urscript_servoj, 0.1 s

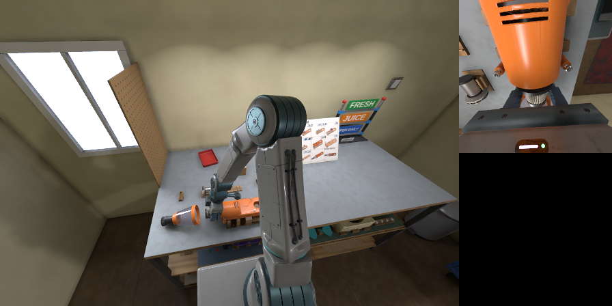R joints 5 29 25 136 7 13 -80, 389 155 842, 0 24 -97, -100 1 0, 51. Torso joints 507. Base. Head -10 40. Camera 7 136 1528, 75 -13 -64, -17 -99 0
servoj([0.0910, 0.5002, 0.4383, 2.3772, 0.1228, 0.2335, -1.3888])
rq_move(137)
set_torso([0.507])
set_base([0.000, 0.000, 0.0000])
set_head([-0.1709, 0.7009])

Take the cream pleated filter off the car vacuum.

servoj([-0.0135, 0.5015, 0.3534, 2.3611, 0.0992, 0.2482, -1.3351])
rq_move(160)
set_base([0.000, 0.000, -0.0002])
set_head([-0.1723, 0.7006])
